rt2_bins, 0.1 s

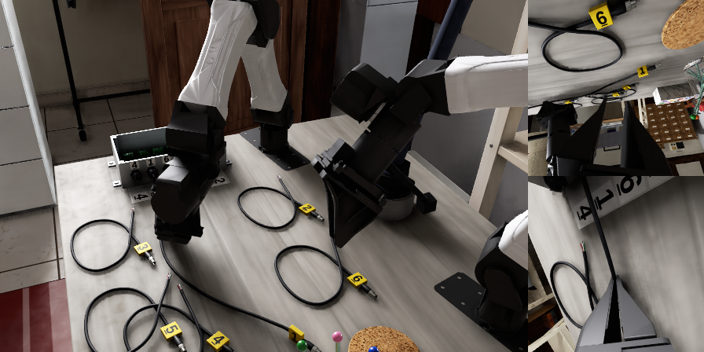R 391 -178 14, 29 -37 -88, -86 30 -41, 3. L 230 120 111, 66 -9 -75, 42 87 26, 26. Camera 649 547 603, -46 -69 -55, -84 55 1

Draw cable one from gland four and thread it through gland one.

0 127 126 130 130 127 130 255 128 128 128 128 128 128 167
